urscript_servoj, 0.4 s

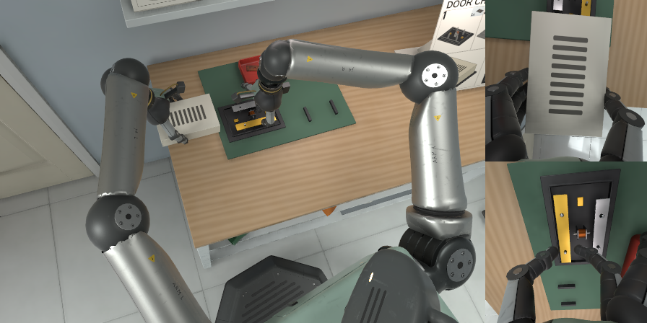R joints 122 23 -123 87 -73 31 161, 593 -171 67, 0 1 -100, 98 -20 0, 23, tips 0 -21 145, 23 102 129, 0 20 147, -23 103 129. L joints 111 9 -118 48 -69 55 125, 673 55 98, -10 -43 -90, -98 21 1, 99, tips 0 59 145, 23 -57 146, 0 -57 146, -23 -57 146. Torso joints 526. Base. Camera 215 187 967, 29 -24 -93, -50 -86 7
servoj([2.1360, 0.4090, -2.1397, 1.5099, -1.2678, 0.5354, 2.8110]) # right
rq_move(208) # right
set_thumb([0.000, -0.021, 0.145]) # right
set_index([0.023, 0.102, 0.129]) # right
set_middle([0.000, 0.020, 0.147]) # right
set_ring([-0.023, 0.103, 0.129]) # right
servoj([1.9416, 0.1650, -2.0661, 0.8455, -1.2114, 0.9582, 2.1755]) # left
rq_move(55) # left
set_thumb([0.000, 0.059, 0.145]) # left
set_index([0.023, -0.057, 0.146]) # left
set_middle([0.000, -0.057, 0.146]) # left
set_ring([-0.023, -0.057, 0.146]) # left
set_torso([0.526])
set_base([0.000, 0.000, 0.0000])

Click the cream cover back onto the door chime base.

servoj([2.1599, 0.6499, -2.1044, 1.5726, -1.1836, 0.5610, 2.7209]) # right
rq_move(144) # right
set_thumb([0.000, -0.038, 0.145]) # right
set_middle([0.000, 0.037, 0.147]) # right
rq_move(85) # left
set_thumb([0.000, 0.022, 0.143]) # left
set_index([0.023, -0.034, 0.146]) # left
set_middle([0.000, -0.032, 0.146]) # left
set_ring([-0.023, -0.032, 0.146]) # left
set_base([0.000, 0.000, 0.0001])
